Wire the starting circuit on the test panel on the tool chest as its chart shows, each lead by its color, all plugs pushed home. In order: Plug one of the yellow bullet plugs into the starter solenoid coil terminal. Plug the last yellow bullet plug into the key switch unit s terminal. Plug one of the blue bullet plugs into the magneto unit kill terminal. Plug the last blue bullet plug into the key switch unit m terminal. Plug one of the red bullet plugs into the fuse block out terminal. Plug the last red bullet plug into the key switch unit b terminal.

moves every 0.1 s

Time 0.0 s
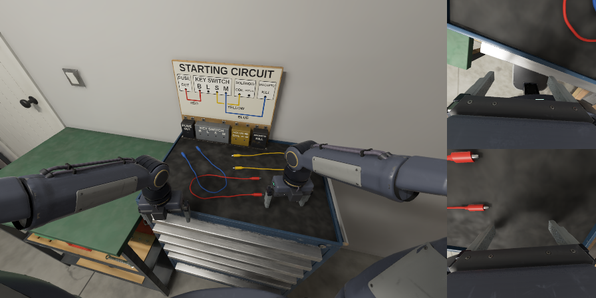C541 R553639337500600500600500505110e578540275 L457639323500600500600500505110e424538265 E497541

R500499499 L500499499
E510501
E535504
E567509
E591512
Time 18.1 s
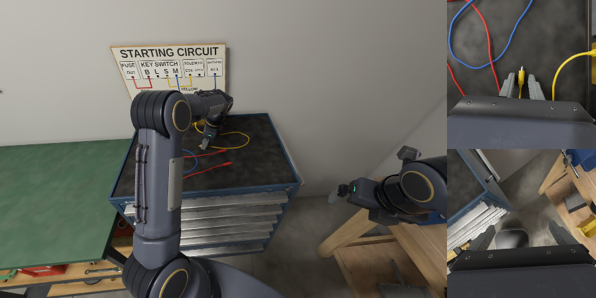C545 R584606306515594531591500458110e579538210 L479638395466594503509500600027e470551327 E525545

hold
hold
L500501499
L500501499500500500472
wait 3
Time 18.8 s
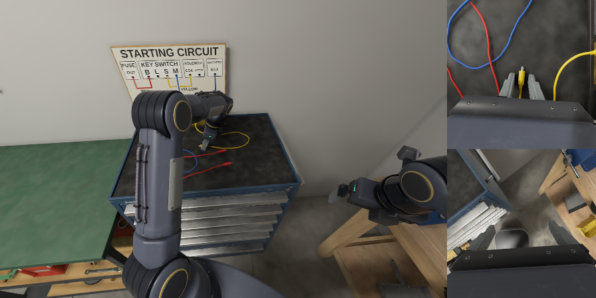C545 R584606306515594531591500458110e579538210 L479639395466594503509500600021e470551327 E525545

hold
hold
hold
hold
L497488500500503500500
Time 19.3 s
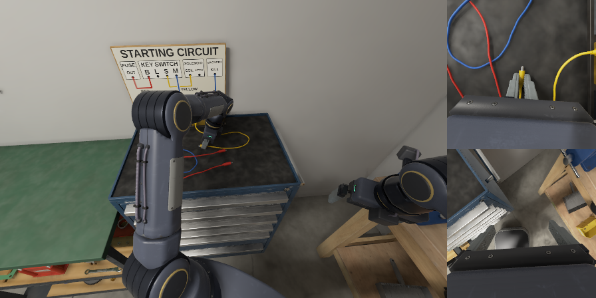C545 R584606306515594531591500458110e579538210 L479639395466594503509500600010e470551328 E525545

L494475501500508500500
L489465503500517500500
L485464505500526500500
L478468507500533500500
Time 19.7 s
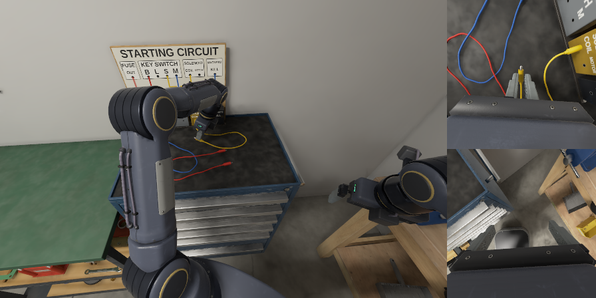C545 R584606306515594531591500458110e579538210 L474625397469594513537500593012e465547322 E525545

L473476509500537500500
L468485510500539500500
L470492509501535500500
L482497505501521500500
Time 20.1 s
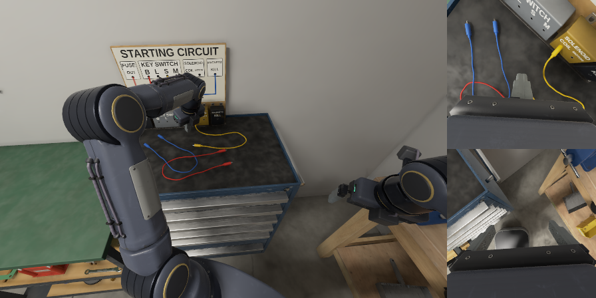C545 R584606306515594531591500458110e579538210 L463620401478594526575500566000e453543314 E525545

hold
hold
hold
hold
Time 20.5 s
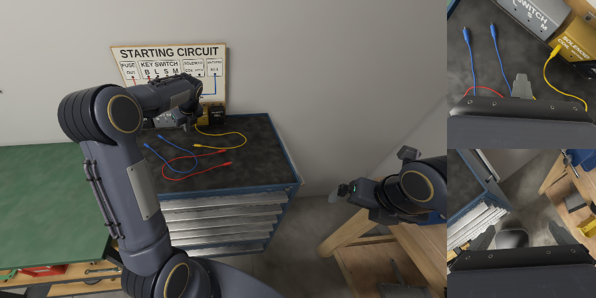C545 R584606306515594531591500458110e579538210 L461620401479594527579499561000e452543313 E525545

L504502496500491500528
L510505494500481500500
L513507494500472500500
L512507493500467500500
